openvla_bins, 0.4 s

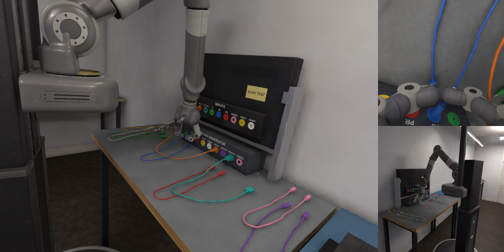R -21 57 982, -13 83 54, -89 -34 31, 3, tips 0 -14 158, 30 125 157, 0 12 160, -30 121 160. Base. Camera 391, 11 -95 -28

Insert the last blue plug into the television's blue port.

132 151 139 131 113 123 19 128 124 128 128 128 128 128 132 128 128 127 129 128 128 128
